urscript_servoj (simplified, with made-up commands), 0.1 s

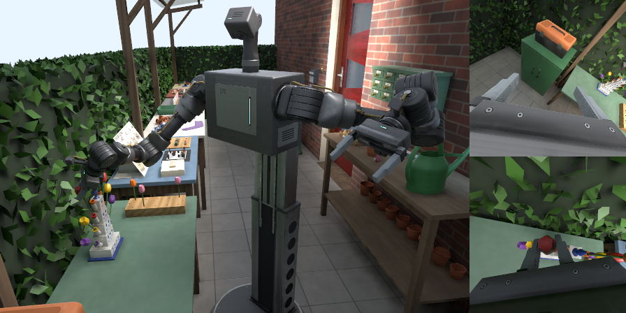R joints 35 26 -33 98 1 -109 -147, 617 -357 363, 36 -51 -78, -31 -85 42, 30. L joints 110 136 -66 139 -65 27 -80, 252 525 618, 81 -23 -54, -20 -97 10, 110. Torso joints 930. Base. Camera 900 811 890, -64 -68 -35, -72 69 -2
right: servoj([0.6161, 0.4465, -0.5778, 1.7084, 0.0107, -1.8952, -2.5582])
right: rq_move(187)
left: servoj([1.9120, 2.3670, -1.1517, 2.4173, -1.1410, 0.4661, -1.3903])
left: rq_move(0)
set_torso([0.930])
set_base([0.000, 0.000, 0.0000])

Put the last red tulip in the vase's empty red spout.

right: servoj([0.6132, 0.4496, -0.5780, 1.6980, 0.0102, -1.8773, -2.5531])
right: rq_move(254)
left: servoj([1.9120, 2.3663, -1.1535, 2.4151, -1.1412, 0.4660, -1.3922])
set_base([0.000, 0.000, -0.0004])
